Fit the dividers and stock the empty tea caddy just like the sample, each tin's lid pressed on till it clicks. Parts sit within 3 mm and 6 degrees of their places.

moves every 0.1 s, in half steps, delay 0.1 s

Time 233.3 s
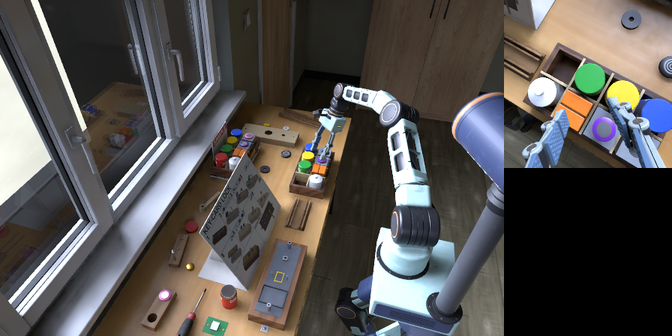C542 R561767579469594487457499590059e610677508

R437450427500504500500
R437452425498504498500
R435456425498504498500
R433458425500506500500
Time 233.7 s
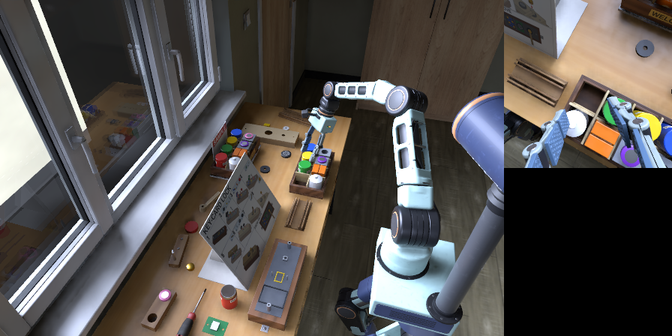C542 R547756563470595488461499592059e607660499

R433458423500506500500
R435460425498506498500
R431462422498506498500
R433464423500506498500
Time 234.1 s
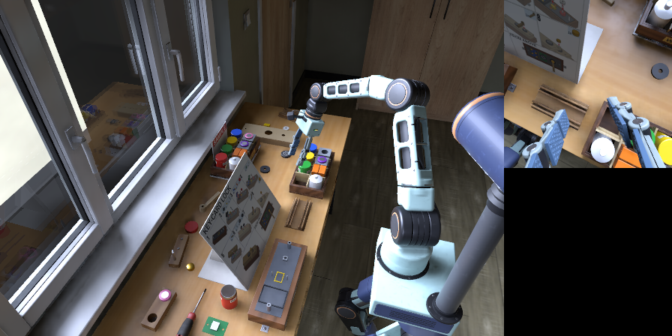C542 R533747546471595490465499594059e601647488

R435466425500506498500
R431466422500506498500
R431468422498508498500e474476461
R432470420498508498500e475480464
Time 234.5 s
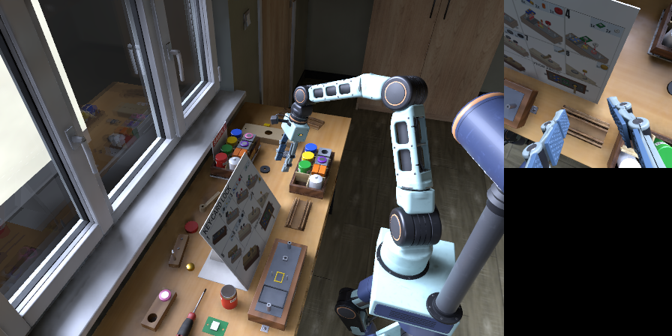C542 R518740528472596492470499595059e595639477

R433472423500506498500
R430472420500506498500
R430474420500508498500
R431478422500508498500
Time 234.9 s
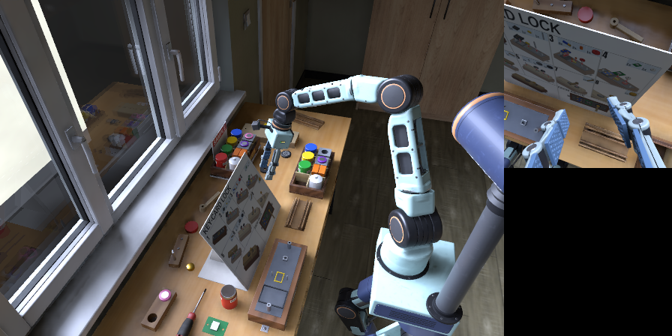C542 R502733511474596494476499597059e588635469

R430478420500508498500
R430480420500508498500
R428484420498506498500
R427488422498506498500
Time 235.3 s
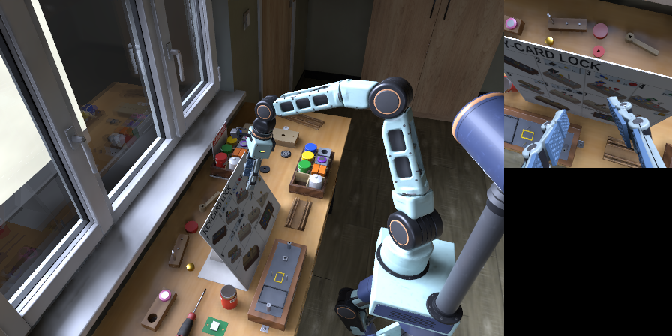C542 R487728493475597496482499598059e580633462

R428490420500508498500
R430494420500508498500
R426496419500508500500
R425504421500508500500e443524489
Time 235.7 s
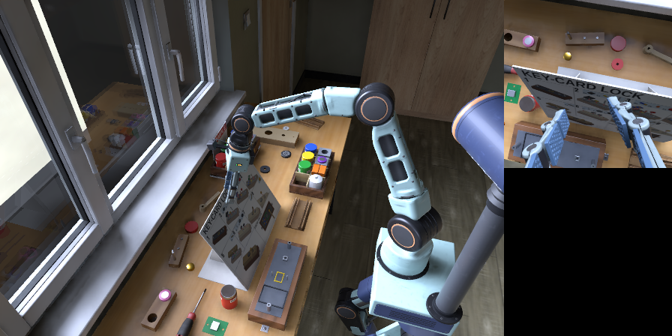C542 R471726475477597497487500599059e569636458

R426506419500506498500
R425514421500506498500
R425520421500506500500
R429528426500506500500
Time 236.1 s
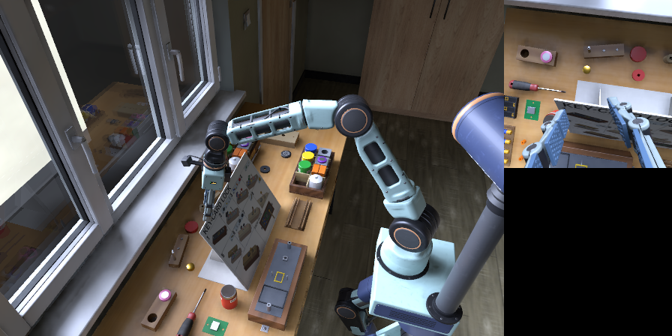C542 R455727458479598498493500600059e555642455

R428536428500506500500
R432546433500508500500
R433556437500506500500
R438568446500506500500
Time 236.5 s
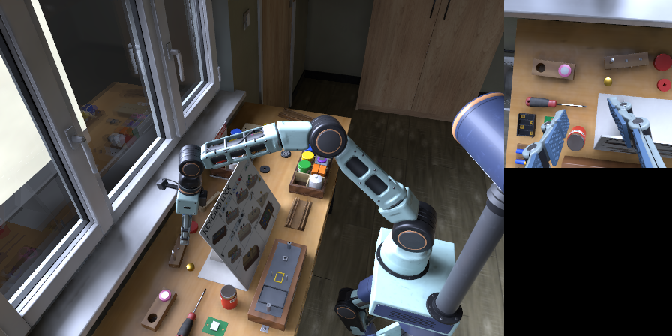C542 R439735442481598499498500600059e539653447

R443578453500506500500
R450586460500504500500
R456592471500504500500
R462598482500504500500
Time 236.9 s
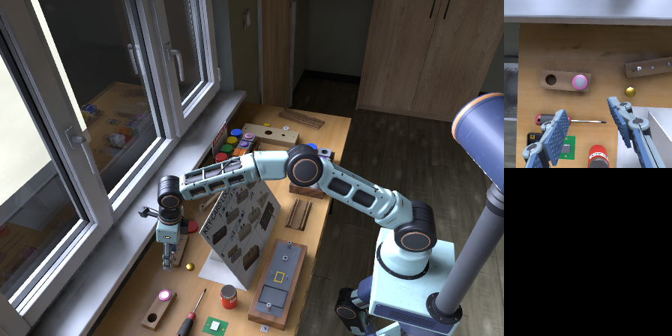C542 R426752431482598500502500600059e525670440

R468600487500504500500
R477582494500504502500
R486564498
R494534501
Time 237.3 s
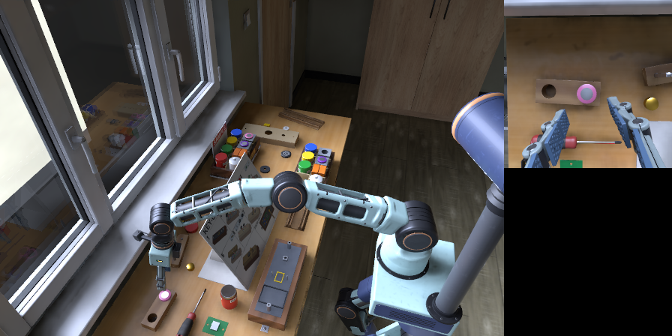C542 R419772427483599501505500600059e517688435

R498512500
hold
hold
R492546501
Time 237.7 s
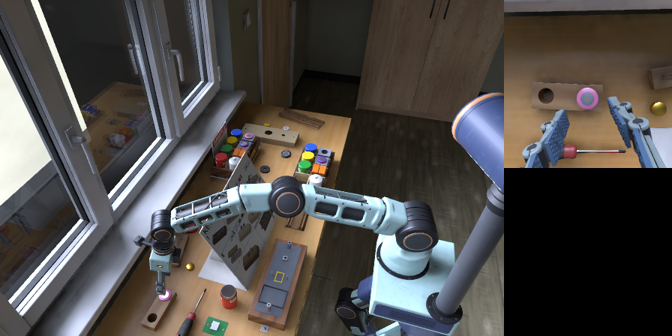C542 R419777427482598501506500600059e516690435

R486586500502500498500
R486582498
R492546497
R496524499
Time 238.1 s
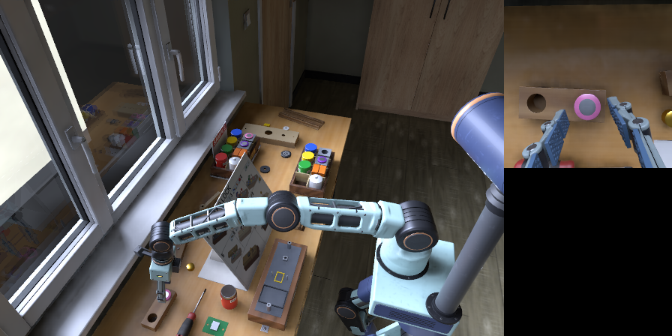C542 R416790427484599501505499600059e514703432

R496518499
hold
hold
R500500502500500500479
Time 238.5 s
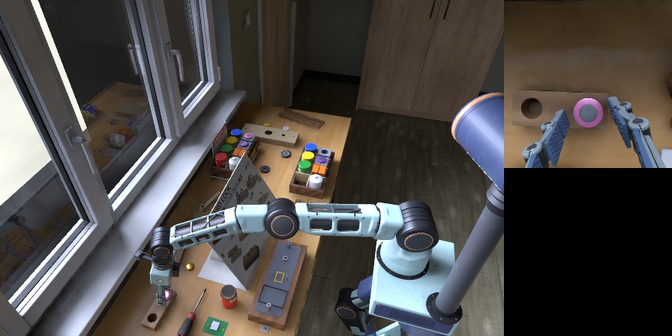C542 R416794427483599501506499600059e513708431

hold
hold
hold
hold
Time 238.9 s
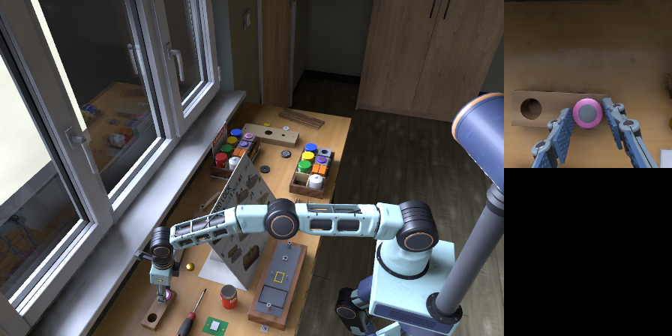C542 R415794427483599501505500600040e513708431

hold
R500496500
R500478500
R500456502500502500500
R500432512500504500500
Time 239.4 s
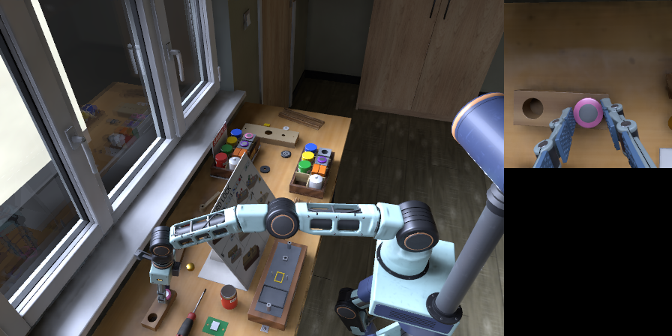C542 R415792427483599501506499600040e513707431

R501422520500504500500
R501448516
hold
R500500500
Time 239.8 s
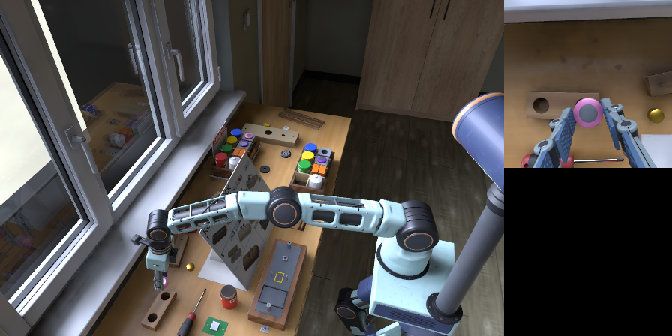C542 R416778430483598502508500600040e514698433

hold
hold
hold
R503470531500504500500
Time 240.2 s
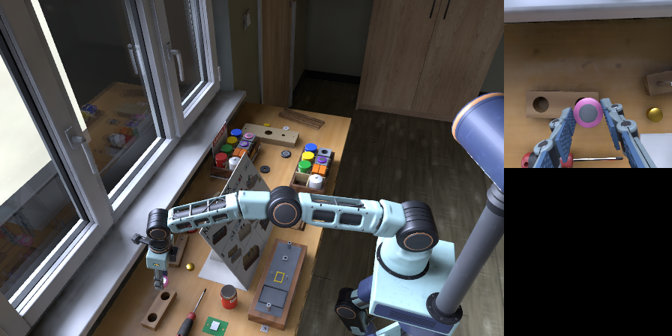C542 R416778430483599502508500600040e514698433

R508438566500508500500
R511428585500510500500
R513442587500510500500
R516452590500510500500
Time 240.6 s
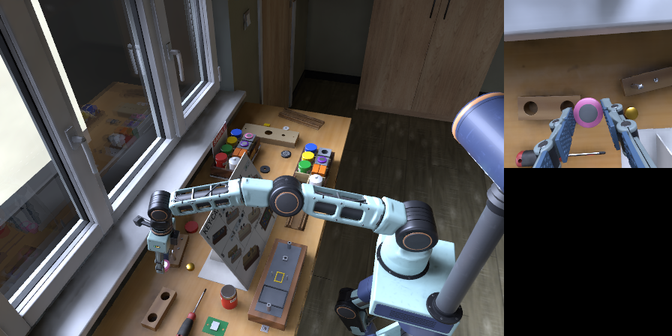C542 R417767442483598503513499599040e516692438

R522454594500510500500e514478551
R524458595500510500500
R525462597500510500500
R529466598500512498500
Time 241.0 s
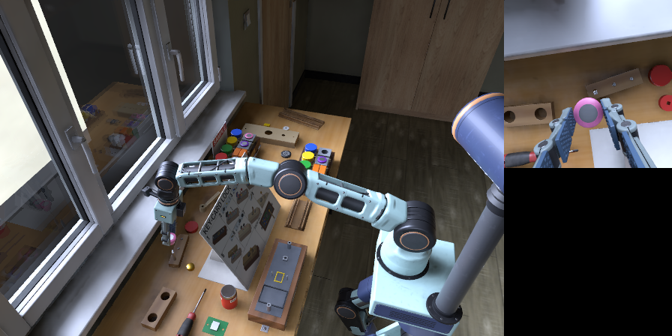C542 R421757463483598504520500598040e520686449

R531470598500512498500
R535472599500512500500
R540474595500514500500
R542476596500514500500
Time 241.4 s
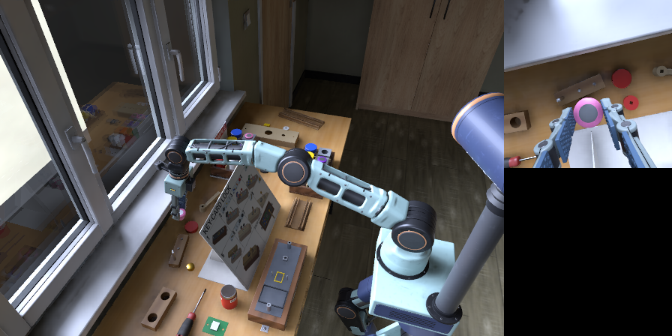C542 R428750484484599505529500596040e524683458

R542480594500512500500
R548480595502514500500
R551484591502514500500
R553486589500514498500
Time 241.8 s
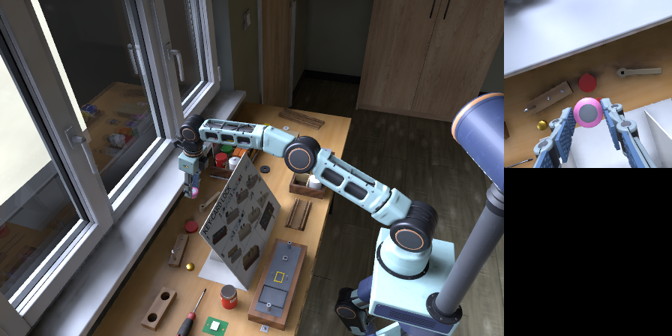C542 R438745505484598507539500592040e530680468

R557488590500514498500
R561490589500514500500
R561488587500514500500
R564492583500514500500
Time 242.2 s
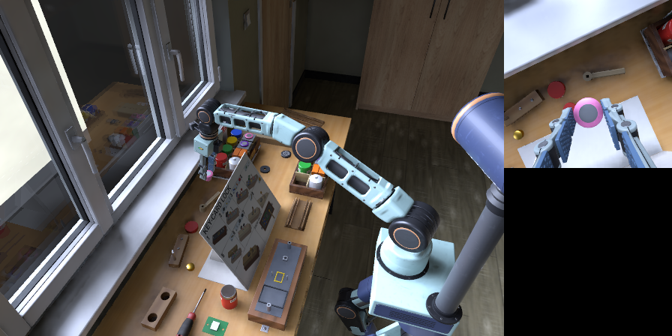C542 R451743525485598509548500588040e537677476

R568496584500514500500
R572496582502514500500e542488541
R571496578502514498500
R575498575500514498500
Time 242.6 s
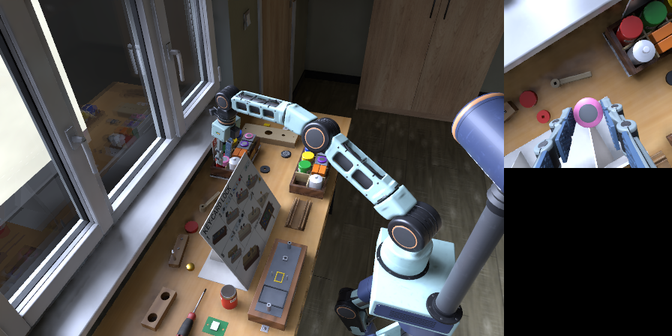C542 R465741544486598510557500582040e546676484

R578500573500514500500
R582502574500514500500
R582504570500514500500
R583506564500514500500
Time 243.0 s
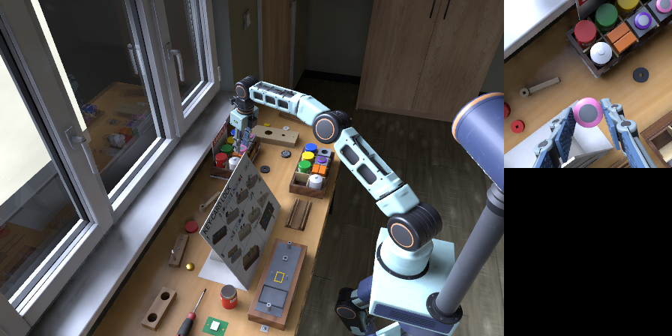C542 R482741560487598512566499575040e554674491

R584506560500514500500
R586508560500514500500
R588512558500514500500
R593514555500512498500
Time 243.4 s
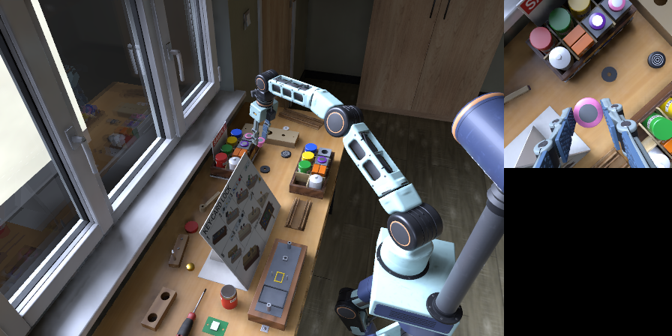C542 R501743574488598513574500568040e564673497

R592514549502512498500
R594516547502512500500
R594518545500512500500
R596522543500512500500
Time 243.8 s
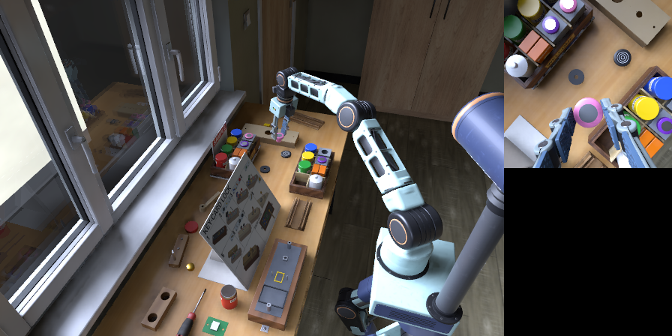C542 R521746585490598515580499561040e574672501

R595524539500510500500
R596524533500510500500
R598530532500510498500
R597534529500510500500e552510514
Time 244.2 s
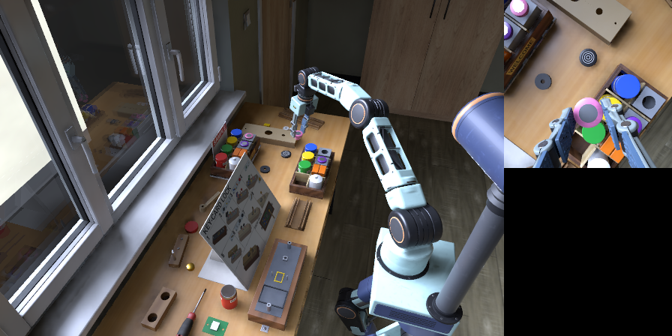C542 R543751594491598515584500554040e584672504

R595538525500510500500e552510514
R592544521500508500500
R584548517500508500500
R563552512
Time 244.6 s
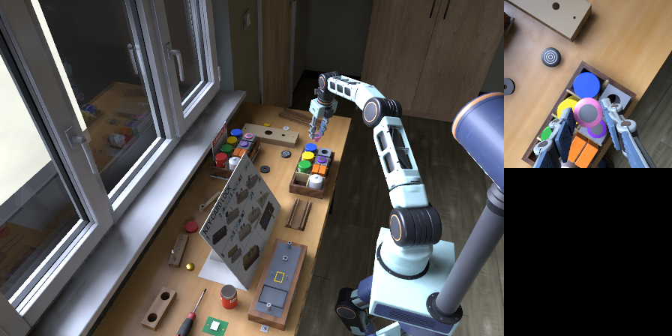C542 R564760600492598516588500548040e595674507

R535544508500504498500
R514524502
R504508501
hold
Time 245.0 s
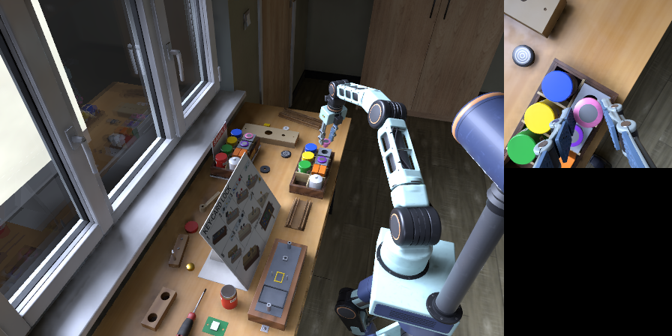C542 R573769602493599516590500544040e599678509

hold
R498520500
R500542502498498502500
R500550502
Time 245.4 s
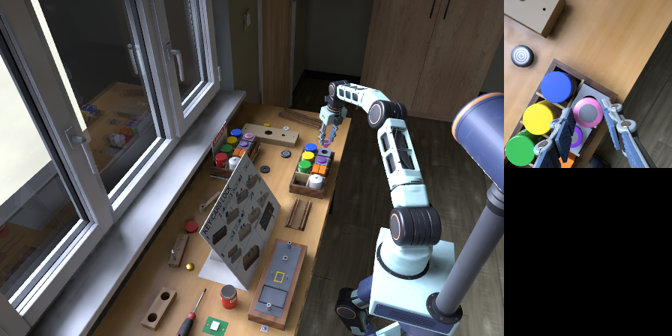C542 R573770602493598516590499544040e599678509

R500544502500500500500
R498530500
R500520500
R502512500
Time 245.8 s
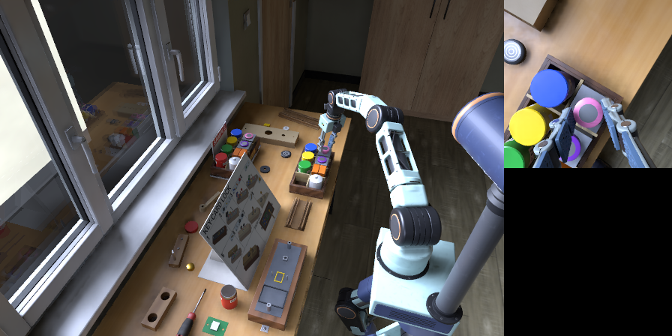C542 R573780602492599515589500545040e599684511

R500508500
R500504500
hold
hold
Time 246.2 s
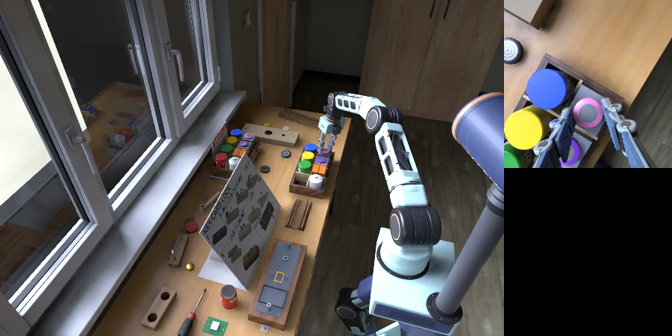C542 R573782602492599515589500545040e599685511

hold
R500500500500500500508
hold
hold
hold
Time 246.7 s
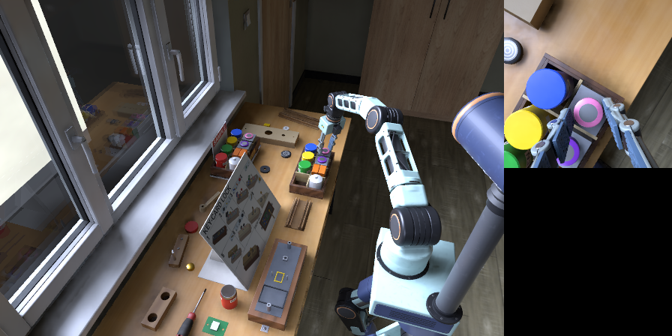C542 R573782602492599515589500545048e599685511

R498488500
R496468499
R482446499502500500525
R456432497
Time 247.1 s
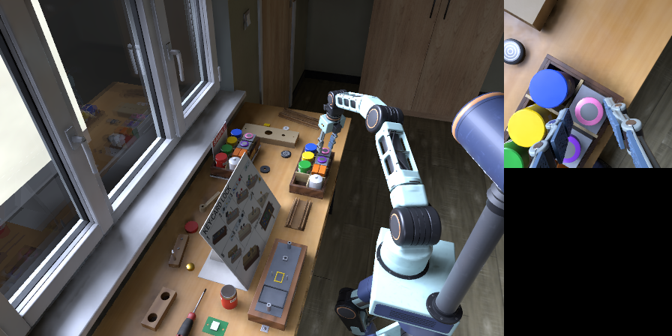C542 R573778602492599515589500545048e599683511

R432430495
R414438493502500500500
R407448487
R402454483502500502500
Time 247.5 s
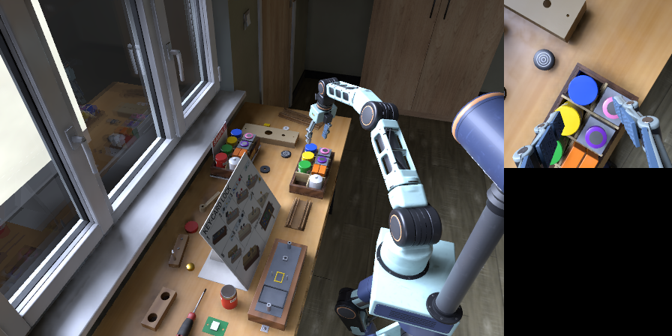C542 R559764601492598517589500545073e592678508

R400460480502500502500
R400464478
R401466474504498501500
R399470470504498503500
